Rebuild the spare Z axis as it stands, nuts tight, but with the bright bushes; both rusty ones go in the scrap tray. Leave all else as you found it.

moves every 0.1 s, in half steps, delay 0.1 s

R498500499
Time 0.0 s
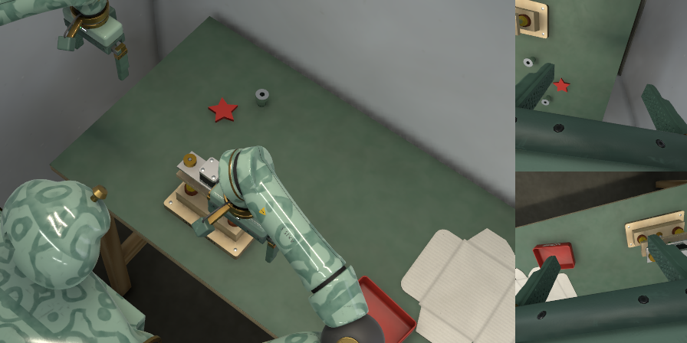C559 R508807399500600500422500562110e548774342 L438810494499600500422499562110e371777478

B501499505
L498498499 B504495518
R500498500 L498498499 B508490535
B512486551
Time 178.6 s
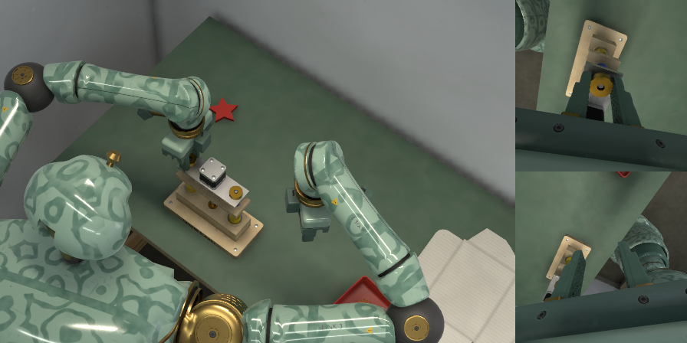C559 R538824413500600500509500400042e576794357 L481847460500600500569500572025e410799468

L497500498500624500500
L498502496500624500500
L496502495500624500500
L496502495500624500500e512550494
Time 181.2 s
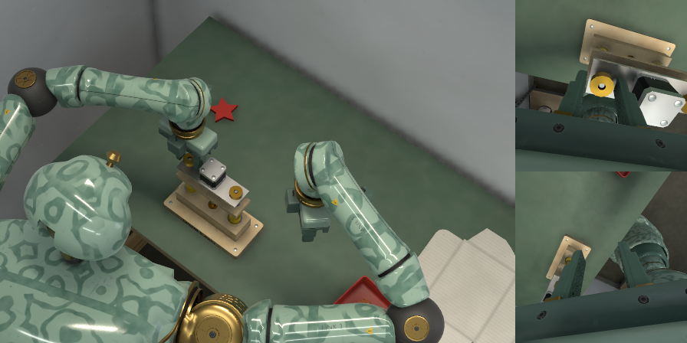C559 R537824413500600500509500400042e576794357 L481848460500600500587500450035e410799468

L500498500498378499500
L500498500498378499500
L498498499500376500500
L500498497500378500500
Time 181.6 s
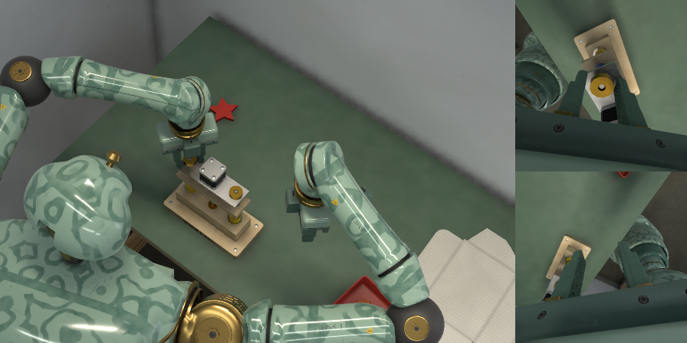C559 R537824413500600500509500400042e576794357 L481848460500600500593500537035e409789467

L500498497500378500500
L500498500500378497500
L500498500500378497500
L498498499498376499500
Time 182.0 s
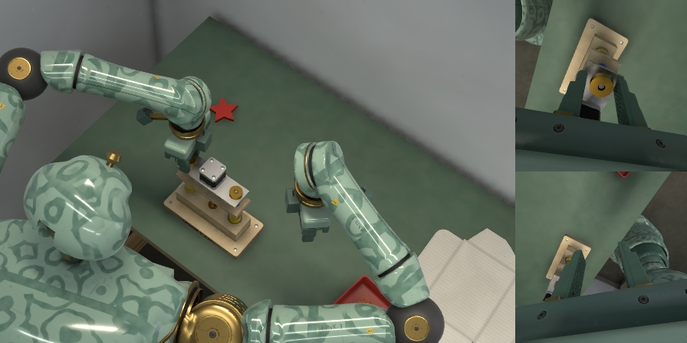C559 R537824413500600500509500400042e576794357 L481848460500600500519500598035e410777462

L500498500500376500500
L500498500500378500500e510466477
L500498500498378499500e504482488
L498498499498378499500e500496497
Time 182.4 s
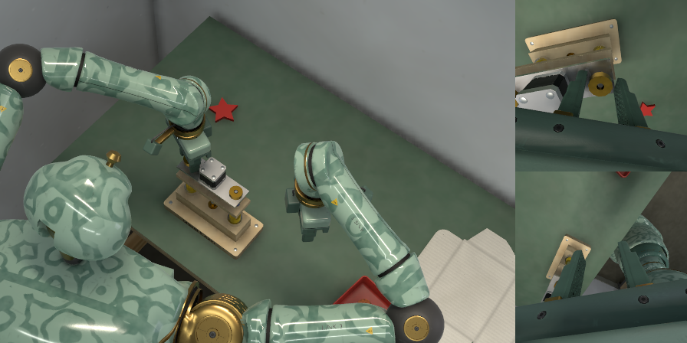C559 R537824413500600500509500400042e576794357 L481848460500600500435500576035e412770458

L498500499498378499500e500500500
L500498500500378500500e497500500
L500498500501376498500e501498498
L500500497501384498465
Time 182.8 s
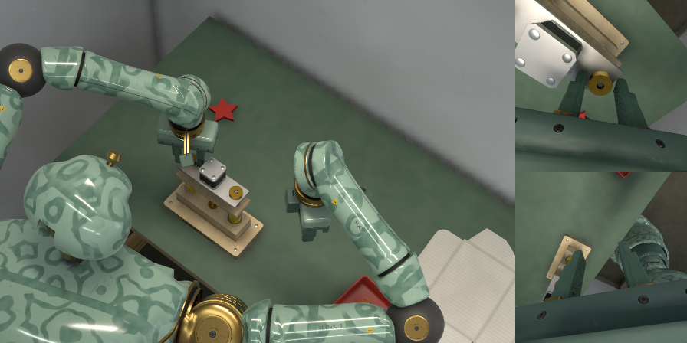C559 R537824413500600500509500400042e576794357 L481847460500600500400500497035e413769457

L498500499498428499500
L498498499498472499500
hold
L498498499500508500500
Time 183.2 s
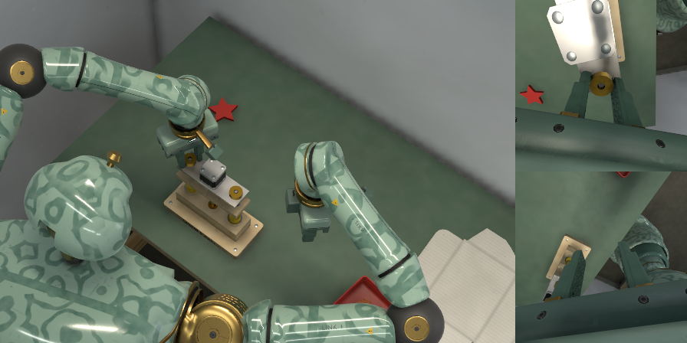C559 R537824413500600500509500400042e576794357 L481848460500600500411500454027e413767456

L498498499502552501500
L498498499502596501500
L498498499500618500500
L498498499500622500500
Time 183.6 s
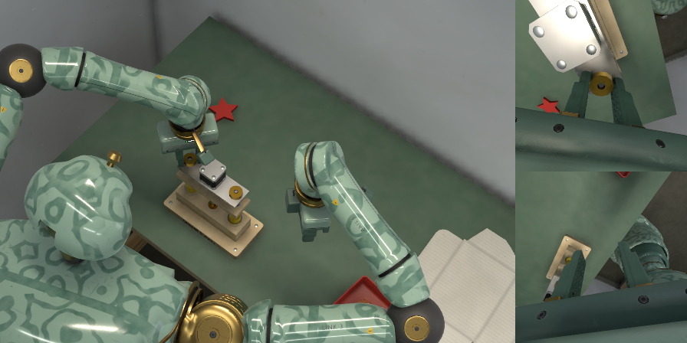C559 R538824413500600500509500400042e576794357 L481848460500600500400500499027e411774460

L497498498502624501500
L497498498500624503500
L497500498500622503500
L497500498500622503500
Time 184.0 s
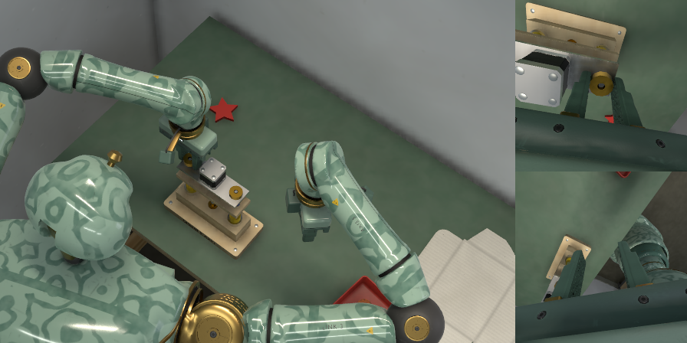C559 R538824413500600500509500400042e576794357 L482848460500600500437500577027e410784465

L496500499500624503500
L496500499502624501500
L496500499502622501500
L496500499502622501500
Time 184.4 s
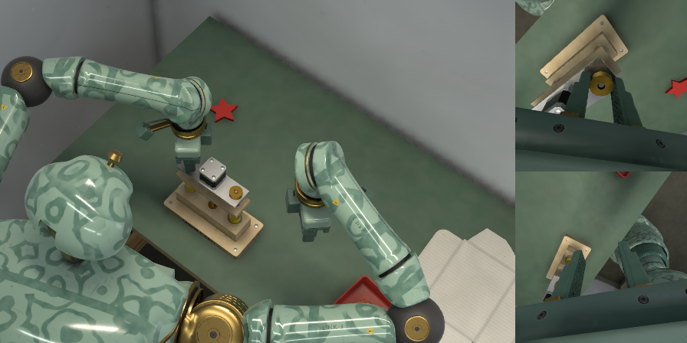C559 R538824413500600500509500400042e576794357 L482848460500600500521500598027e409794468

L496500499502624501500
L496500499502624501500e506552502
L496500499502624501500
L496500499502622501500
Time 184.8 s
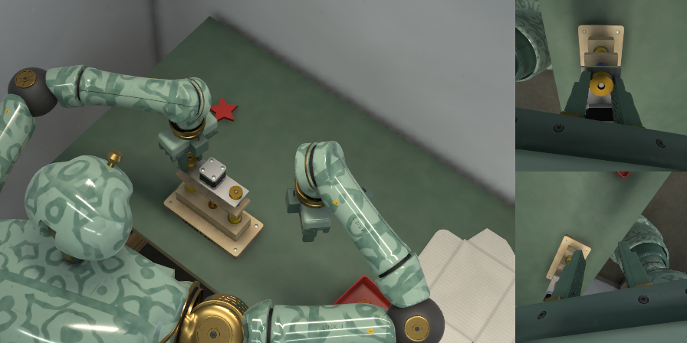C559 R538824413500600500509500400042e576794357 L482848460500600500589500545027e411805469

L496500499500622500500e511550496
L496502499500624500500
L496502499500624500500e508534496
L496502499500622500500e504514498
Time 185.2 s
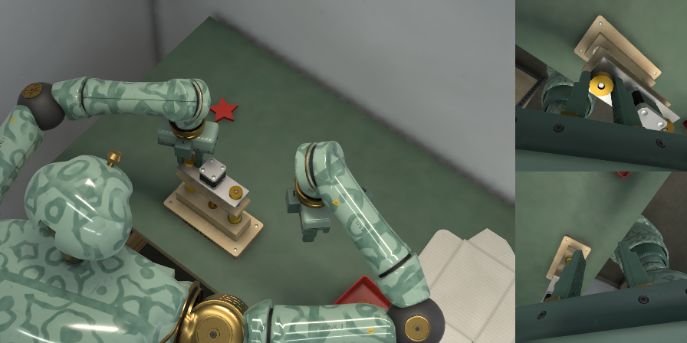C559 R538824413500600500509500400042e576794357 L482847460500600500591500458027e413813468

L496502499500622500500e503504500
L496502499502624501500e500502500
L497502498502624501500e500502500
L497502498502616501510e500498500
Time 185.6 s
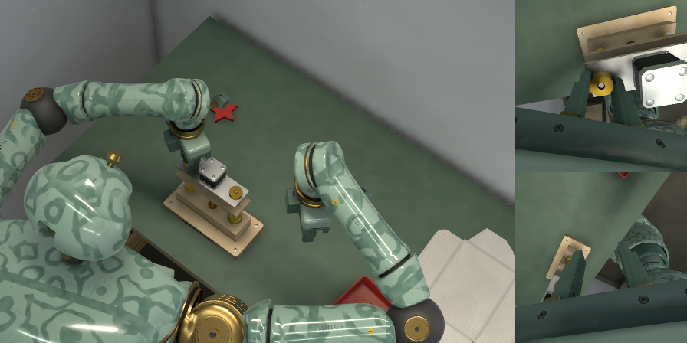C559 R538824413500600500509500400042e576794357 L482848460500600500525500403027e413814468

L497502498502574501508
hold
L500498497499504502500
L501498498499492502500
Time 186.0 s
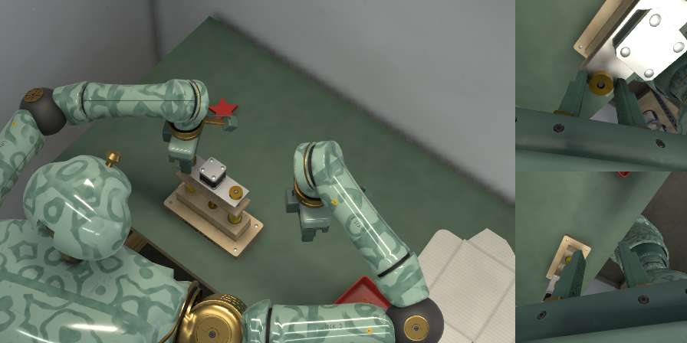C559 R537824413500600500509500400042e576794357 L481848460500600500481501402035e413815467

L500498500500450500500
L498498499501404498500
L498498499501382498500
L500498500500378500500
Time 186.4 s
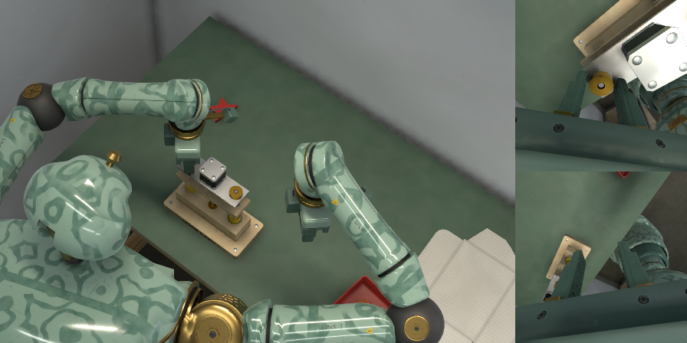C559 R537824413500600500509500400042e576794357 L481848460500600500526500404035e411808468

L500498500500378500500
L500498500500376500500
L500498500500376497500
L500498500500376497500
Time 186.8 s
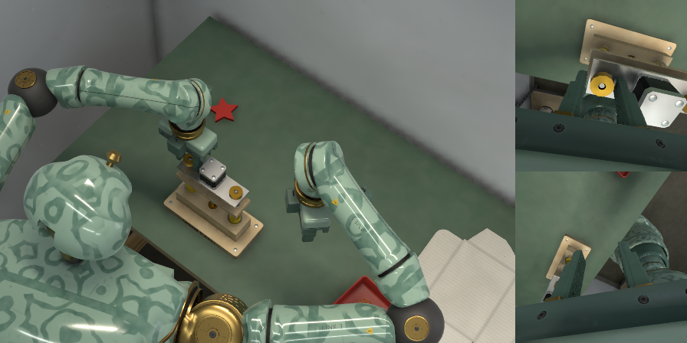C559 R537824413500600500509500400042e576794357 L481848460499600500592501461035e410797468

L498498499500378500500
L498498499500378500500
L501498498500378500500
L500498500498378499500
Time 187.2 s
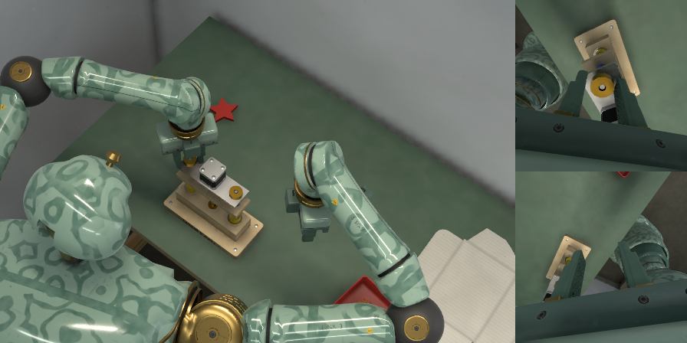C559 R537824413500600500509500400042e576794357 L481848460500600500588500547035e410787466

L500498500498378499500
L498498499501378498500
L498498499500378500500
L500498500498378499500
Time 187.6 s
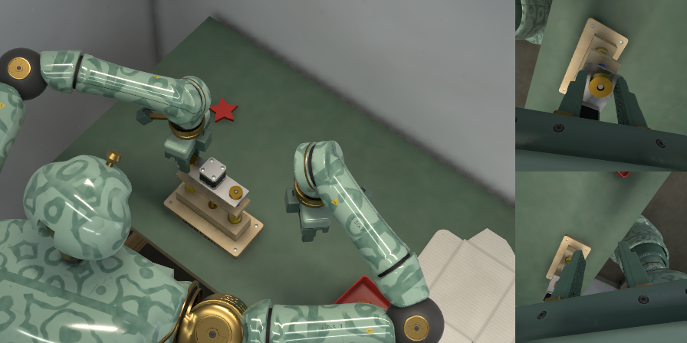C559 R537824413500600500509500400042e576794357 L481848460500600500530500595035e410779463

L500498500498378499500
L500498500500376500500
L500498497500376500500e509480484
L498498499501378498500e502496497
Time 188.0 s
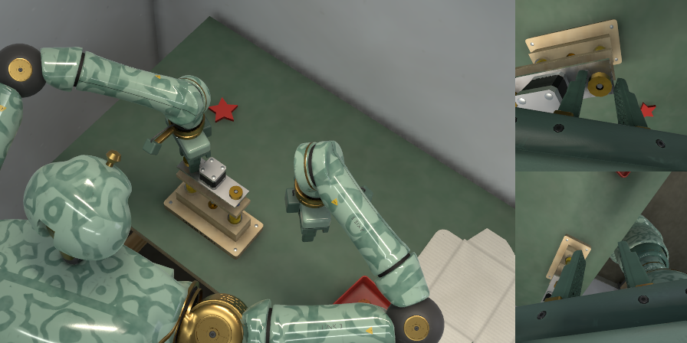C559 R537824413500600500509500400042e576794357 L481848460500600500444500583035e412770458

L498500499500378497500e495502504
L500498500500378497500e497498500
L500498497498378499500e500500500
L500498500498386499500e502492494
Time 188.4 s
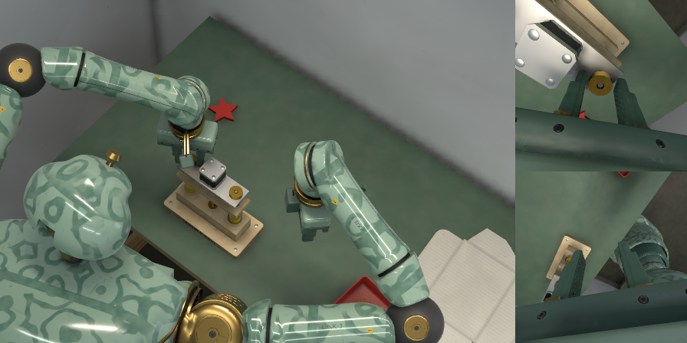C559 R537824413500600500509500400042e576794357 L481848460500600500400500497035e412769457

L500500500500426500500
L498498499500472500500
hold
hold
